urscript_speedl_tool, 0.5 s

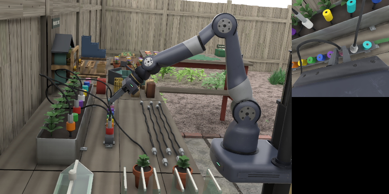R -117 385 1357, -70 71 -7, -8 2 100, 15. Base. Camera 472, 2 26 97, 100 -7 0

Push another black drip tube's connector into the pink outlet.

speedl(in_tool([-0.012, -0.001, 0.012, 0.00, -0.02, 0.00]), a=5)
rq_move(255)
set_base([0.000, 0.000, 0.000])
